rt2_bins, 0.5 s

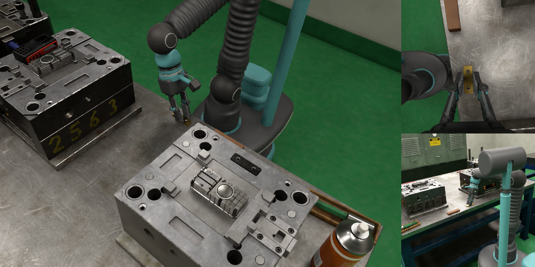R 396 65 743, 2 33 -94, 100 -8 0, 20. Camera 922 509 1428, -55 -39 -74, -63 78 5

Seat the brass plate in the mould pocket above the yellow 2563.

0 133 125 143 127 126 107 255
